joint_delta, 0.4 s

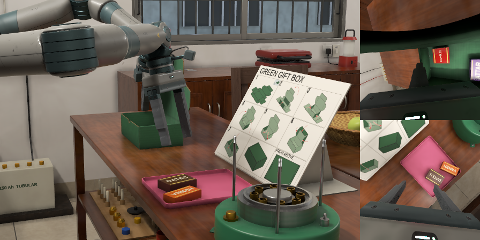R joints 102 60 -97 110 82 -93 99, 600 -408 113, 17 -19 -97, -76 -65 0, 96. L joints 112 7 -124 83 103 -89 68, 660 121 94, 5 47 -88, 3 -88 -47, 0. Torso joints 555. Camera 174 -1673 439, 32 93 -21, 95 -32 0

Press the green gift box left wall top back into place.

R494559476467488477630500 L480496494495487513505501
